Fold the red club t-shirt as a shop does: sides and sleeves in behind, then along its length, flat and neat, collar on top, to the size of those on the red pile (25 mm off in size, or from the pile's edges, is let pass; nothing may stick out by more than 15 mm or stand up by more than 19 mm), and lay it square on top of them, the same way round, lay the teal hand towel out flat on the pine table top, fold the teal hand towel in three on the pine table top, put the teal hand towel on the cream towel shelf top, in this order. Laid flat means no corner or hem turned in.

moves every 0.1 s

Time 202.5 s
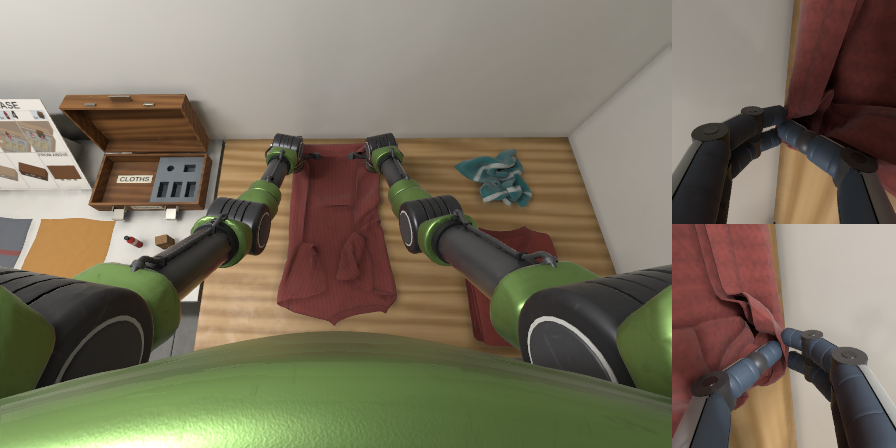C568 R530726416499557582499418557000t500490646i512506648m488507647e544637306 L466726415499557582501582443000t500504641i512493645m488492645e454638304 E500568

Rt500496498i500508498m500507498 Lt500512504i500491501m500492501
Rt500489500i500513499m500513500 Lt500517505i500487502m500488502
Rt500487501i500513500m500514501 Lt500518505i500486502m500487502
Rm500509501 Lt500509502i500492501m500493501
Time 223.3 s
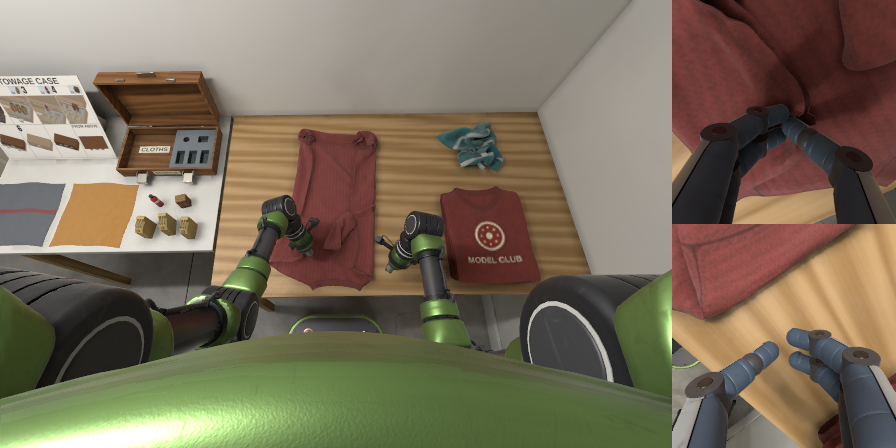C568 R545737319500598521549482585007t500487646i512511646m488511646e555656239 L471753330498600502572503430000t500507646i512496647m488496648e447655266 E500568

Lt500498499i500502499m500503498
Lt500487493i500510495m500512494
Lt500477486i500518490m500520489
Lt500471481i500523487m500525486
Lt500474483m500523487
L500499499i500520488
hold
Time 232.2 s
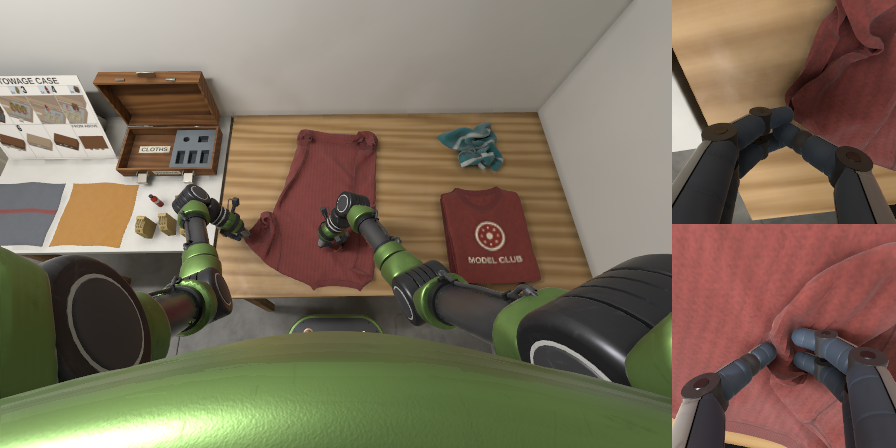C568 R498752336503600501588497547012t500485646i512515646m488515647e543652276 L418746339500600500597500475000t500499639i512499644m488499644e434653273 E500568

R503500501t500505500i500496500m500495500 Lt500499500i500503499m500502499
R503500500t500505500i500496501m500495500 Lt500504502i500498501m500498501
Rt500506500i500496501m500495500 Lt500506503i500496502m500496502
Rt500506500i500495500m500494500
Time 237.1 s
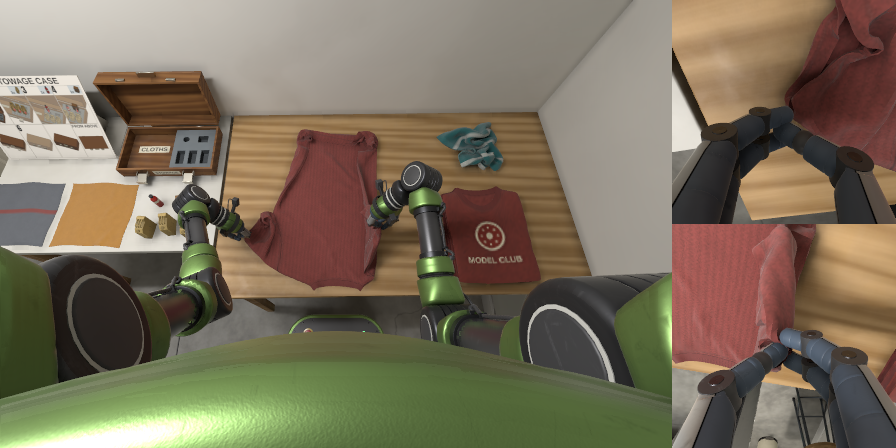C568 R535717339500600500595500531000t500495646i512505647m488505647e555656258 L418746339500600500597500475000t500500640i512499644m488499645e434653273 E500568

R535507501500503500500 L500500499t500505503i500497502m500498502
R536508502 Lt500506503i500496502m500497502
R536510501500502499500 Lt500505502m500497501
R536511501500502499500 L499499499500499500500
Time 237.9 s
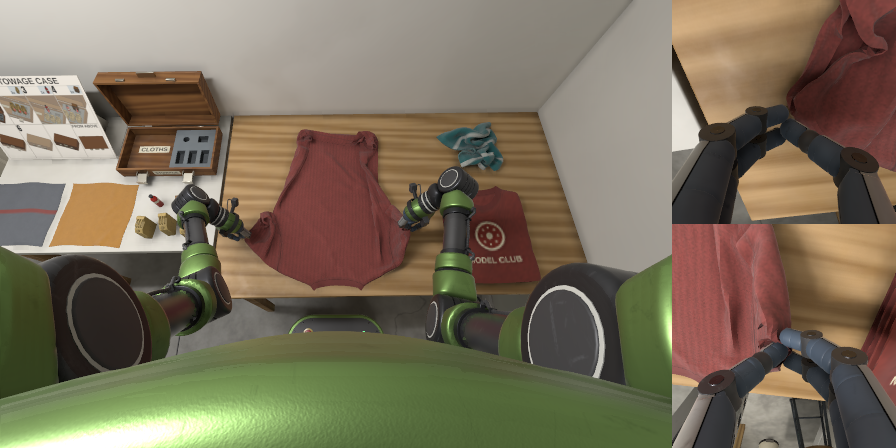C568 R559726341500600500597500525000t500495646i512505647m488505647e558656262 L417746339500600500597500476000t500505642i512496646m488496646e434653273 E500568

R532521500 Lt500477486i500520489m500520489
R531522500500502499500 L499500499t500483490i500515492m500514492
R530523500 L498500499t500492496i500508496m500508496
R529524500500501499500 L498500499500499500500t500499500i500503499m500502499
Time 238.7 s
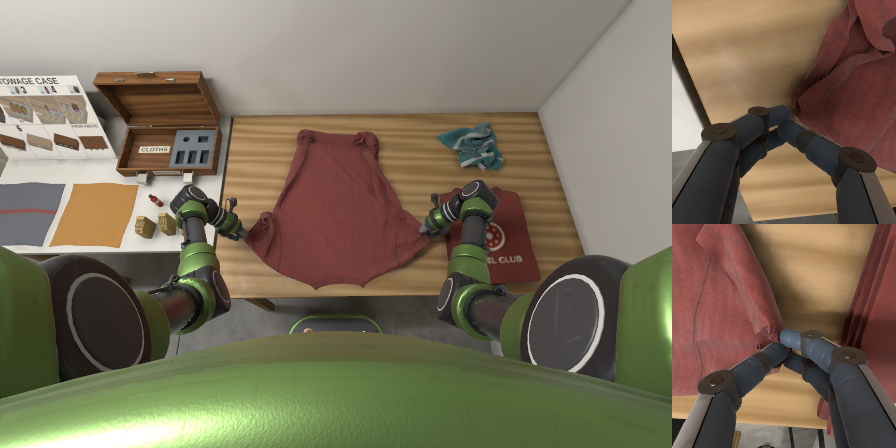C568 R579742341500600500597500522000t500495646i512505647m488505647e564653271 L416747339500600500597500477000t500504641i512497647m488496647e433652273 E500568

R513513499 Lm500499500
R507507499
Lt500501501
R501500499 L500500499t500496498i500503498m500503498
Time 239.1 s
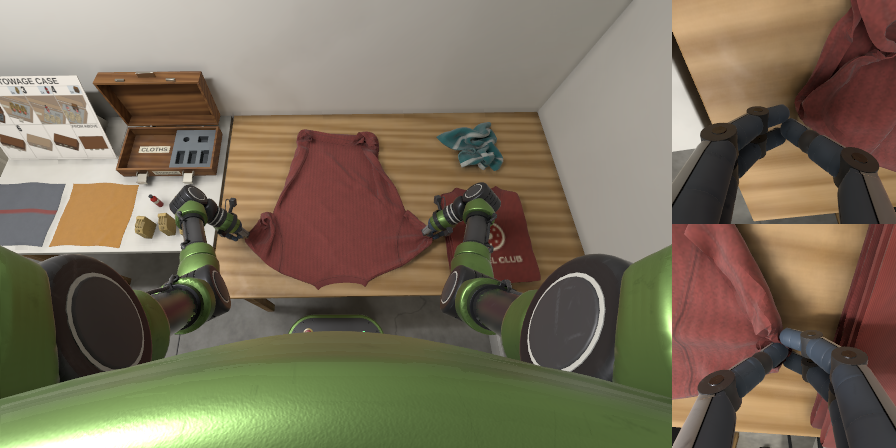C568 R581745342500600500597500522000t500495646i512505647m488505647e566653274 L416747339500600500597500477000t500506642i512496647m488496647e433652273 E500568

Lt500486492i500512494m500512494
Lt500478485i500519488m500519489
Lt500484490i500514492m500514492
Lt500493496i500508496m500507496
Lt500499500i500502500m500502500
Rt500530480m500476486 L500499499t500502502i500499501m500499501
R500501500t500520487i500485491m500485491 L500498499t500506502i500496501m500496501
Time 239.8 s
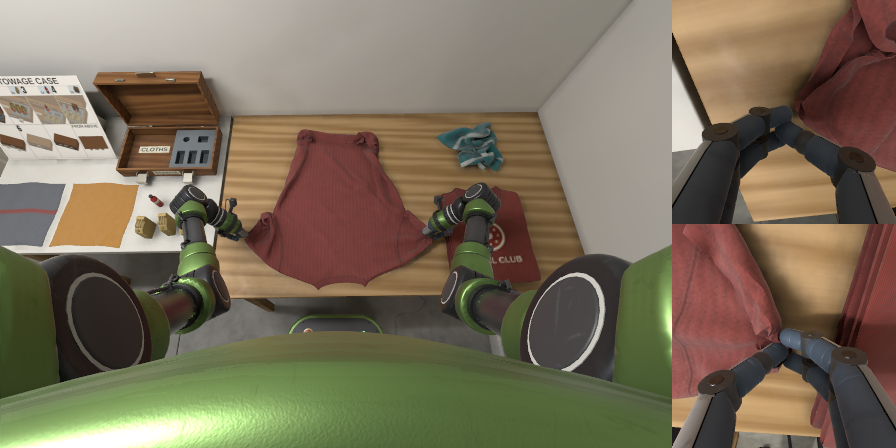C568 R581745341500600500597500522000t500495646i512505647m488505647e566653274 L416747339500600500597500477000t500502640i512498646m488497646e433652274 E500568

R501502500t500500496i500502497m500502497 L501496499t500512503i500490502m500490502
R501503500t500485499i500514499m500515499 L502494498t500517503i500486502m500486502
R502504499t500482501i500517500m500517500 L503492498501500500500t500513503m500489502
R502503499t500483502i500515501m500516501 L503490498t500506502i500494501
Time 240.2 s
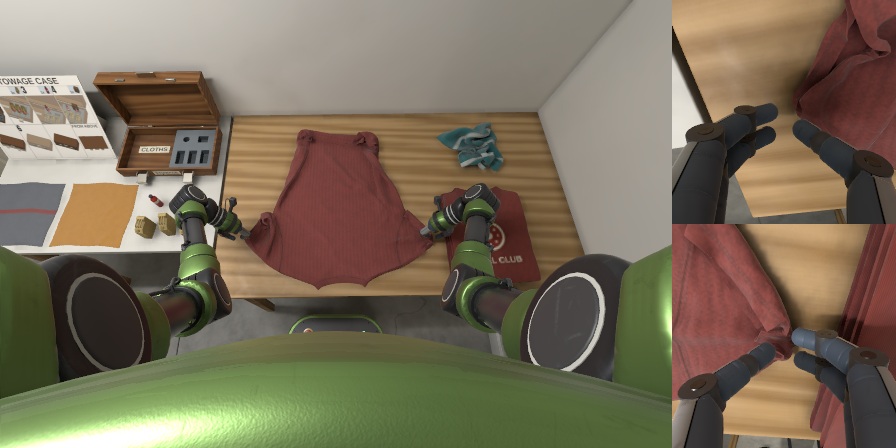C568 R582747342500600500597500522020t500481645i512518646m488518646e567652275 L417745339500600501597500477015t500517643i512485648m488485648e433653272 E500568

R502503499t500493501i500507501m500507501 L504490498502500500500i500499500m500499500
R501501499i500501500m500501500 L504490497t500499501
R501500499t500501500i500499500m500499500 L504490496502500500500t500498501i500501499m500501499
L504489497
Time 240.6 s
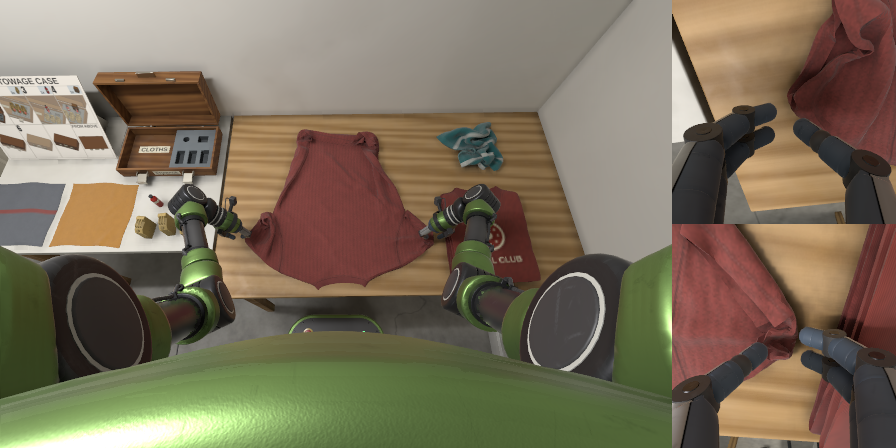C568 R582747342500600500597500522027t500477645i512522646m488522646e567652276 L418741338500600503597501477014t500516645i512485647m488485647e435654269 E500568

R501498499 L505490496502500500500
L505491496t500499500m500501500
R501497499 L504491496502499500500i500501500
R499496498 L504491496502499500500
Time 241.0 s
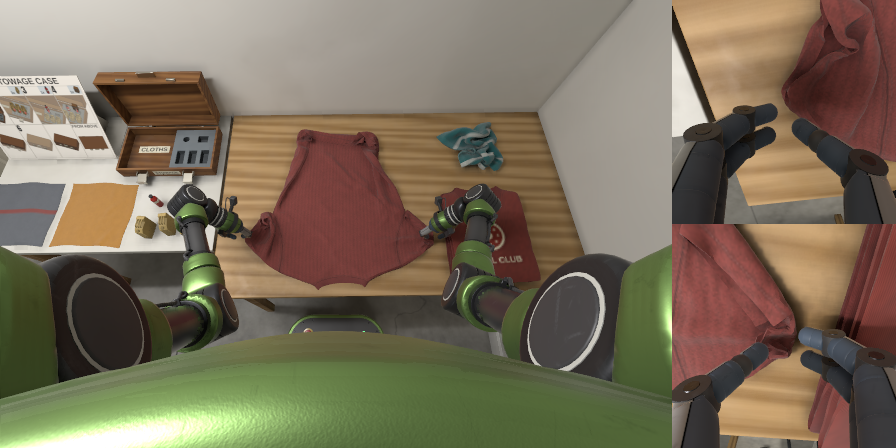C568 R582747342500600500597500522027t500478645i512521646m488522646e567652275 L420738337500600505597501477012t500515645i512486647m488486647e437655265 E500568

R498494497 L505491495502499500500t500499501
R494490495 L505491494502499500500
R492485493 L505492493502499500500
R489481491 L505492493502499500500
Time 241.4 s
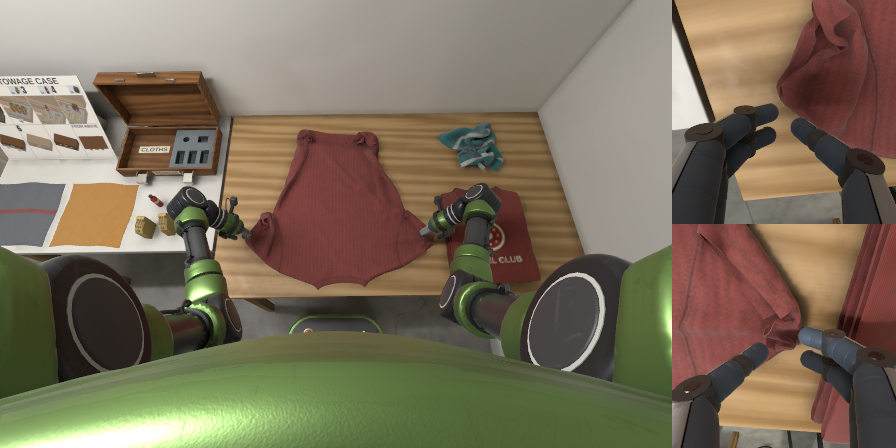C568 R580743340500600500597500522027t500478645i512521646m488522646e565653272 L421735336500600507598502479011t500515646i512487647m488486647e439656261 E500568

R487478489 L505492493502499500500
R486477489 L505493493502499500500
R486478489 L505494493502499500500
R488481491 L504495494502499500500
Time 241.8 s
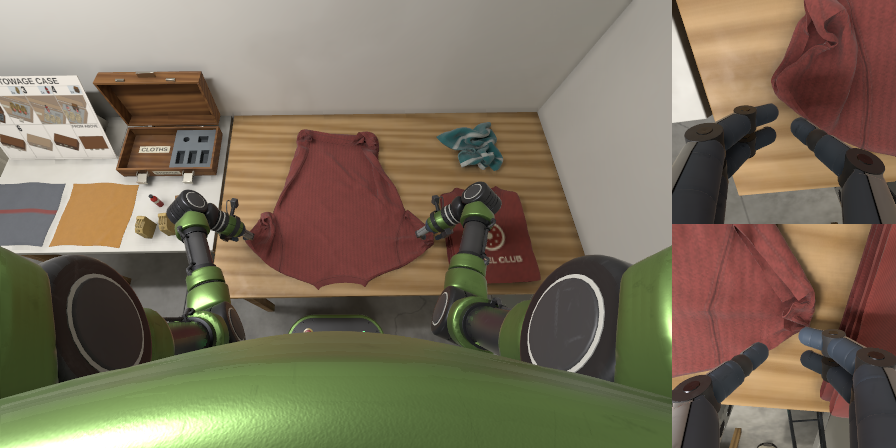C568 R576735337500600500597500522027t500478645i512521646m488522646e561655265 L423733334500600509598502480011t500515646i512487647m488486647e441656256 E500568

R491485493 L503496496
R494491495
hold
hold
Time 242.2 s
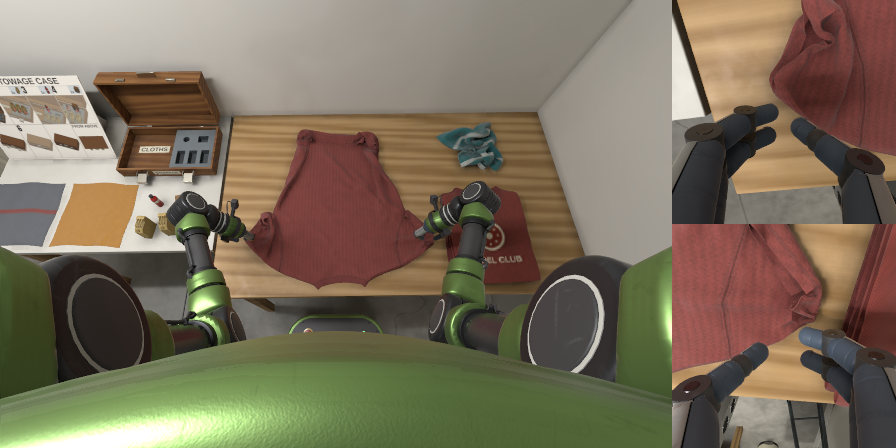C568 R574732335500600500597500522027t500478645i512521646m488522646e560656261 L424732333499599510598503480011t500515646i512487647m488486647e442656255 E500568

L500499499
hold
Rt500495500i500505500m500504500 L501499499t500503500i500497500m500497500
R499499500500499499500t500493500i500507500m500506500 L503499501t500512500i500488500m500489500
R498500502501497497500 L507500503501501502500t500514500i500486500m500486500
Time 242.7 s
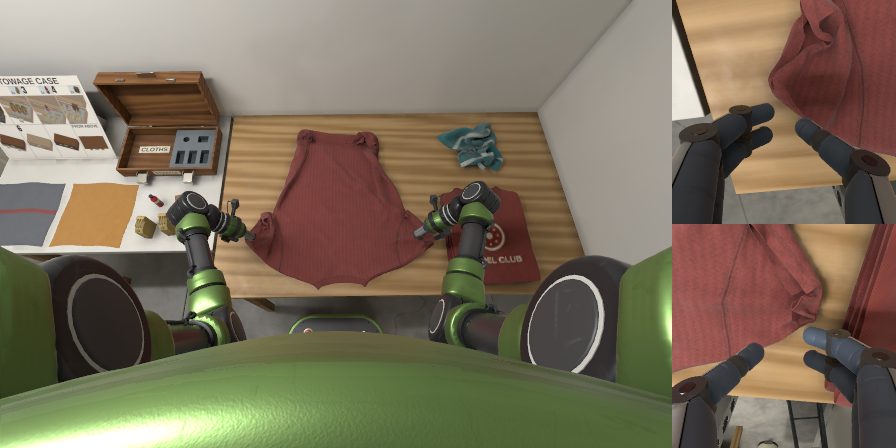C568 R574732336501600500597499523036t500473646i512526646m488525647e560656262 L424732334499599510598503480024t500521646i512480647m488481647e442656255 E500568

R496500504501495495500t500497500 L512500505501503504500
R494501506502493494500 L516501506501504505500
R493502507502492493500 L519502508501505506500
R492504508503490492500 L521504509501505507500
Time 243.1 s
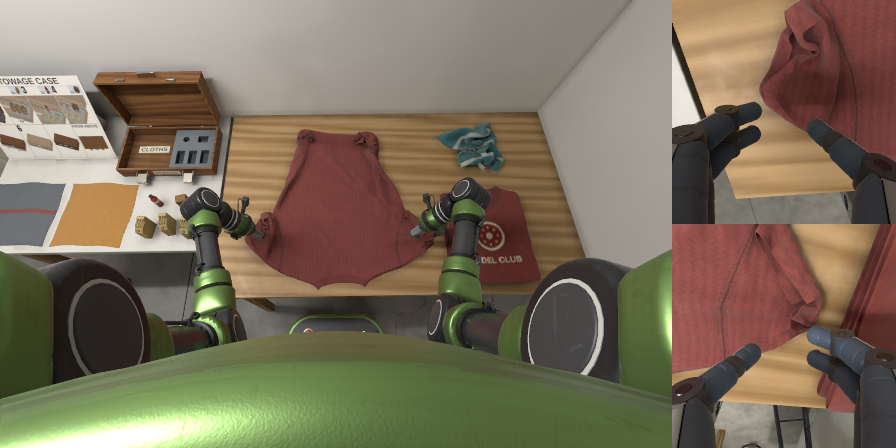C568 R572733338508600502595491531040t500471646i512528646m488527647e559656262 L430733336493599511596509475040t500529646i512472647m488472647e443656254 E500568

R492505508503489492500 L522506510501506507500
R492506507504489492500 L521507510501506507500
R492507507504489492500 L520507510501506507500
R492508506504488492500 L520507510501506507500
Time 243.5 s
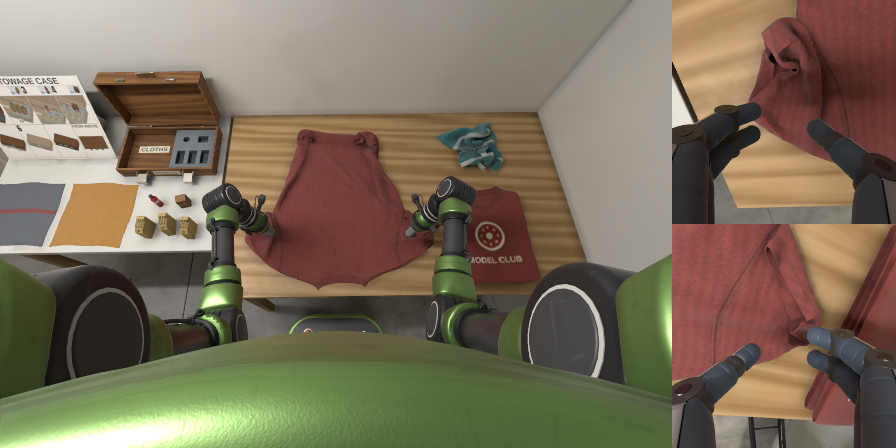C568 R569735341518598508588480543040t500471646i512528646m488527647e558656262 L437735340485598513593518469040t500529646i512472647m488472647e443656256 E500568

R492509507504487492500 L520509510500506508500
R492510507504486492500 L520510510500507508500
R491511506505485492500 L521512511500507508500
R491513506507483491500 L521513511500508508500
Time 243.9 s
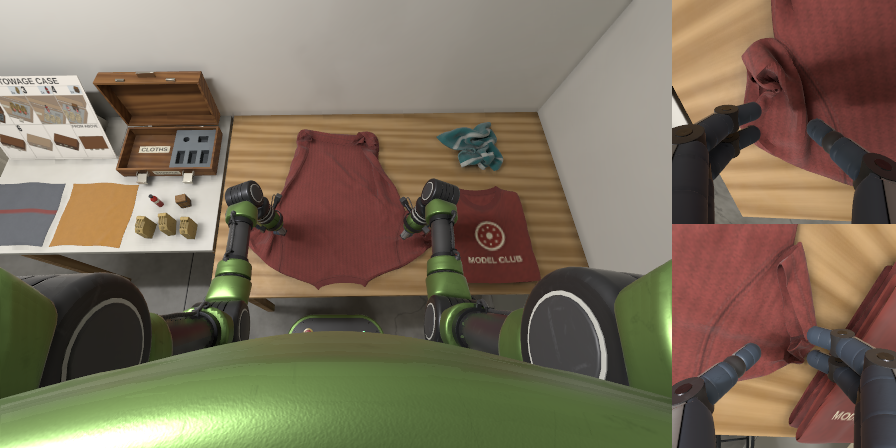C568 R566739344525595517577470556040t500471646i512528646m488527647e557656262 L444739344476596514588527461040t500529646i512472647m488472647e444656260 E500568

R492515505507484492500 L519516510500507508500
R494516505506486493500 L515516509500506507500
R497516504504491495500 L509517506500504504500
R499517503 L503516505500502502500
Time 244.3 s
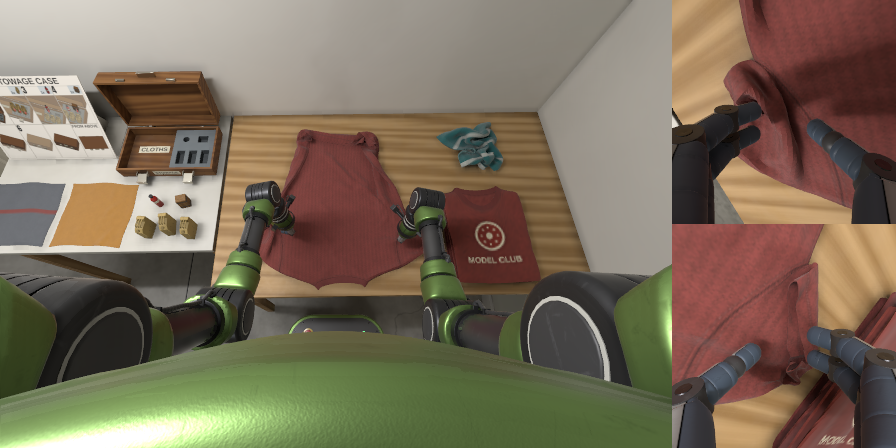C568 R565745346529592528565460565040t500471646i512528646m488527647e556656261 L449745348470594516583534455040t500529646i512472647m488472647e446655266 E500568

R502515503 L499516503
R504513503 L496514502
R505509504 L494510502
R506505505 L493505504
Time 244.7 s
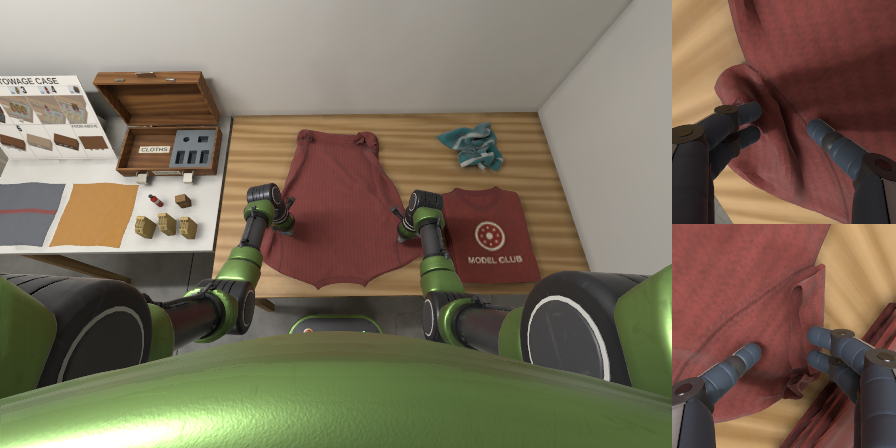C568 R566750348529591528564459565040t500471646i512528646m488527647e556655264 L447750349470594516583534455040t500529646i512472647m488472647e446654269 E500568

R507501507 L490501505
R509500507 L487500506
R510499509 L483499507
R511499511 L480499510
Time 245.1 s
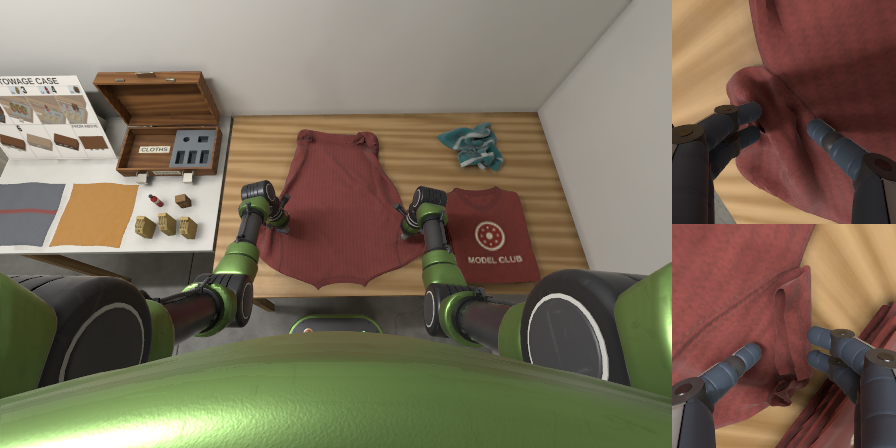C568 R569750351529591528564459565040t500471646i512528646m488527647e557655268 L443750351470594516583534455040t500529646i512472647m488472647e445653272 E500568

R512500512 L478499511
R513500513 L476500511
R514499514 L474499511
R514499514 L473499512
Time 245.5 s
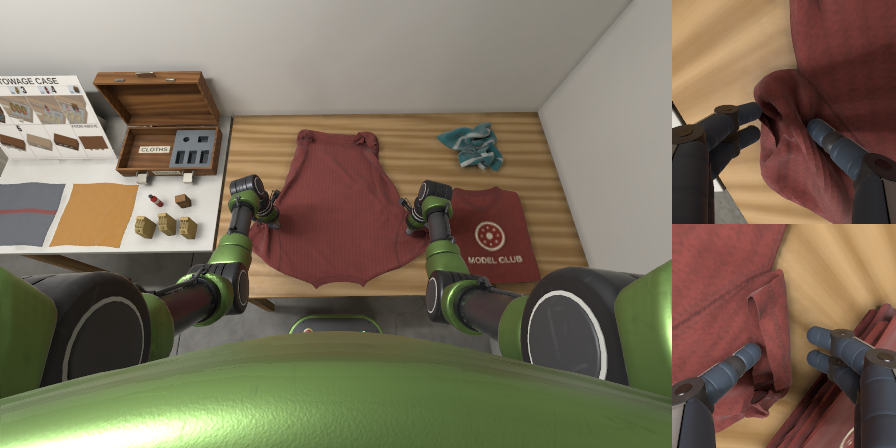C568 R574750356529591528564459565040t500471646i512528646m488527647e558653274 L434750355470594516583534455040t500529646i512472647m488472647e443652277 E500568

R515499514 L472499512
R515499514 L472499512t500499499
R514499514 L472499511
R513499513 L473499511
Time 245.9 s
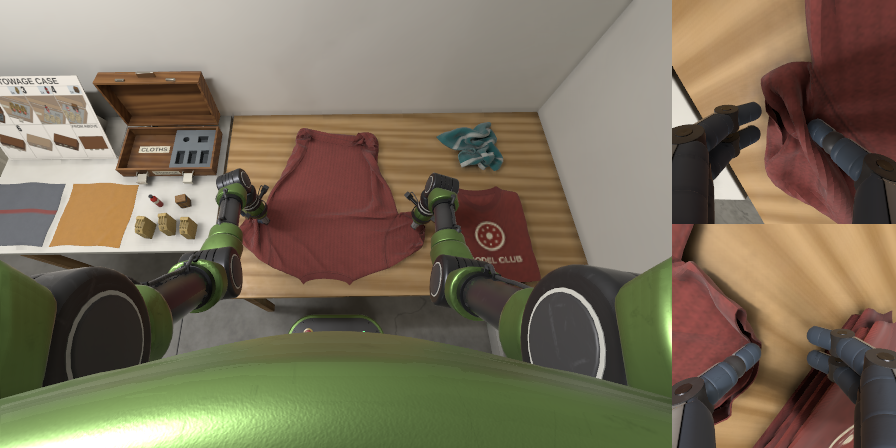C568 R579750361529591528564460565040t500471646i512528646m488527647e560651281 L424750360470594516583534455040t500529645i512472647m488472647e439650284 E500568

R513499512 L474499511
R512499510 L476499510
R511498509 L478499508
R509499507 L481499507
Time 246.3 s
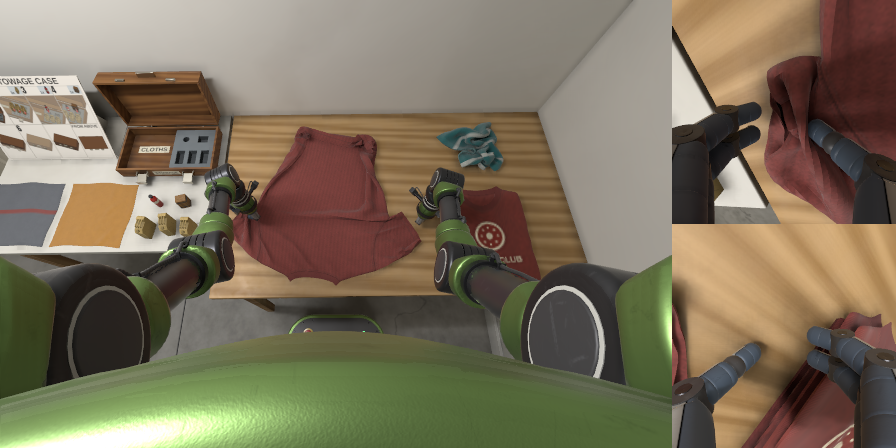C568 R583750365529591528564459565040t500471646i512528646m488527647e563649286 L416751363470594516583534455040t500529645i512472647m488472647e435646290 E500568

R508499505 L484499505
R506498503 L487498504
R505494502499500501500 L489494503500501499500
R504489501498501503500 L491489502499501497500
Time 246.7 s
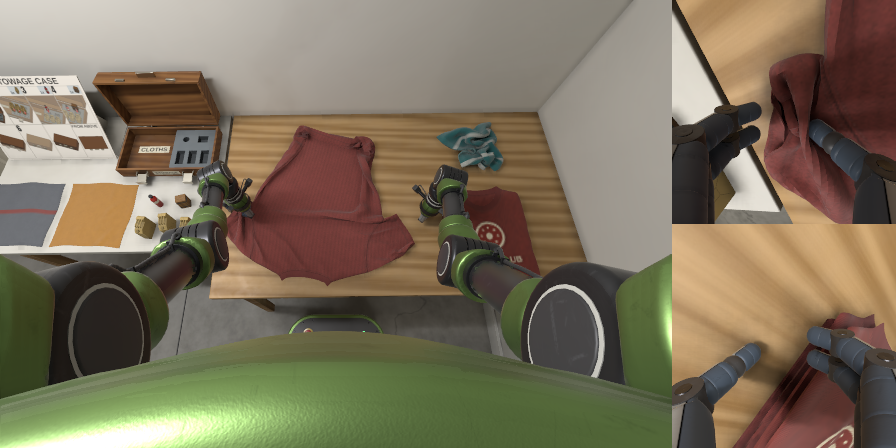C568 R585749366529592528565460565040t500471646i512528646m488527647e564647289 L411750365471594516583533454040t500529645i512472647m488472647e432644294 E500568

R504483500497503504500 L492483501498501495500
R504479500496504505500 L493479501497501494500
R503478499495504506500 L495478500496502494500
R502479498495504506500 L498479500496502494500
